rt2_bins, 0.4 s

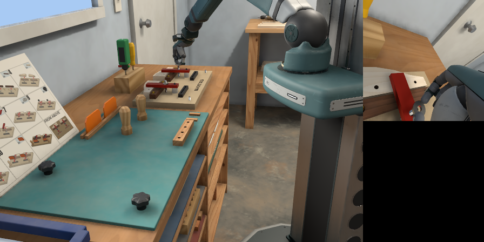R 248 -716 880, 4 0 -100, 16 -99 1, 11, tips 17 26 107, 18 59 109, 6 45 65. Base. Camera 671 857 1284, -24 -89 -39, -96 27 -3

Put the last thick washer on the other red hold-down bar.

0 129 128 126 128 128 128 255 128 128 128 128 128 128 128 128 128 128 128 128
